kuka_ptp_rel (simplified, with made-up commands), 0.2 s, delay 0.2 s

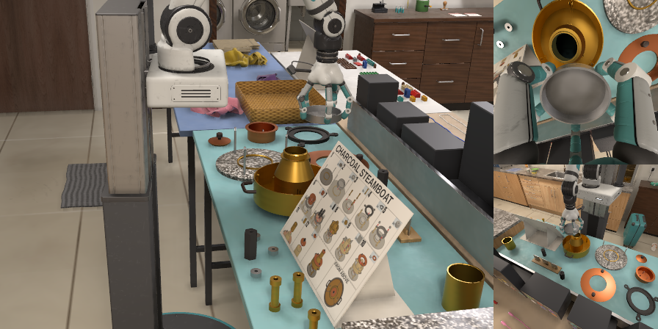R joints -11 19 130 -1 31 -6, 446 76 290, 0 -1 -100, 95 32 -1, 103, tips 0 -62 147, 58 -19 146, 35 47 146, -34 47 146, -57 -19 146. Torso joints 860. Base. Camera 104 -1597 847, 7 92 -39, 100 -7 2

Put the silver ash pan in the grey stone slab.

PTP_REL {A1 -8.14, A2 2.04, A3 0.49, A4 -0.30, A5 -2.38, A6 5.56}
GRIP(88.1)
